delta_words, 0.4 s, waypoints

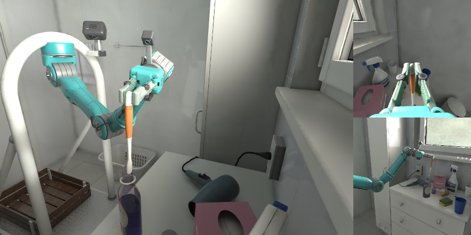R -83 83 355, -13 13 -98, -99 -12 12, 11. Camera 554, 1 33 94, 100 -2 0

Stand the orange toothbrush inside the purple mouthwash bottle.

R left 1 down 6 away 2 tipaway 0 close 11
